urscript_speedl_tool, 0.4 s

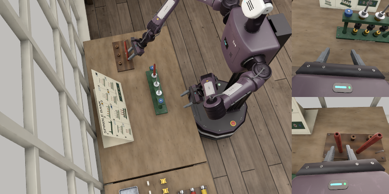R -156 1678 1042, -67 70 -23, -33 0 94, 37. L 204 1648 688, -70 70 -14, -21 0 98, 69. Base. Camera 1744, -2 92 40, 100 2 0

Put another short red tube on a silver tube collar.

speedl(in_tool([0.003, -0.001, 0.024, 0.00, -0.01, 0.00]), a=5) # right
rq_move(232) # right
speedl(in_tool([0.000, -0.001, 0.000, 0.00, 0.00, 0.00]), a=5) # left
rq_move(94) # left
set_base([0.000, 0.000, 0.000])
